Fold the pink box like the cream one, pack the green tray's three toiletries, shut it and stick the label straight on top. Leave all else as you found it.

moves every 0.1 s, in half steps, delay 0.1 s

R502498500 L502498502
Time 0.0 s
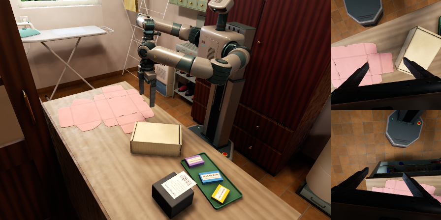C534 R474654621500600500545500411128e460596704 L480655498500600500545500411128e562599475

B503503496
B511511487
B523521474
B534531462
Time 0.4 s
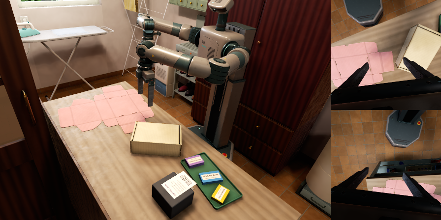C534 R473653622500600500543500410128e461596704 L477654499500600500543500410128e559599473

B542537453
R500500496 B546540449
B546540449
B542536453
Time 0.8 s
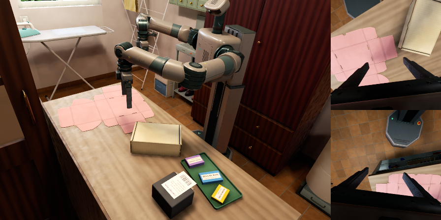C534 R464654617500600500531500405128e463596702 L451656494500600500531500405128e532599461

B534529461
B523520473
B511510487
hold
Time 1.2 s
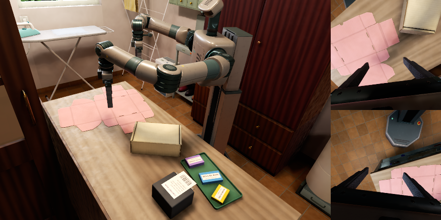C534 R457654615500600500521500402128e465596700 L432656495501600500521500402128e506598452

hold
hold
hold
hold
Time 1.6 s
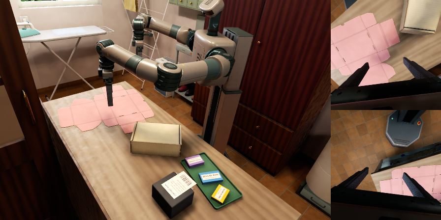C534 R458653617500600500521500402128e465596700 L433654496500600500521500402128e505598452

hold
hold
hold
hold
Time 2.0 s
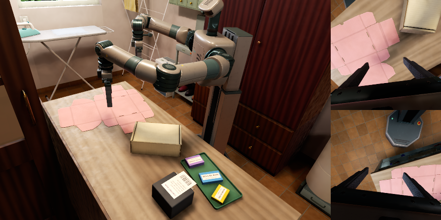C534 R458654616500600500521500402128e465596700 L432655496500600500521500402128e505599452

hold
hold
R508506486500484500486 L505510522502496496489
R513514472500466500472 L505522548502492494477
R522526447500448500500 L509542586504490490500
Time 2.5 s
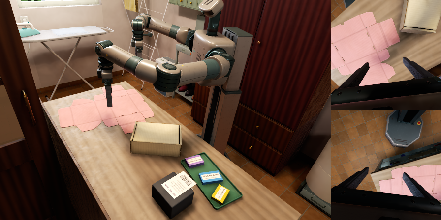C534 R458654616500600500522500403128e465596700 L432655496500600500522500402117e505599452

R528536431500440500485 L510556614504488486489
R534544419500432500500 L510566632506486484500
R535546413500426500486 L512570640506484484489e438540578
R535546413500420500500 L512574640508482484500e440540582
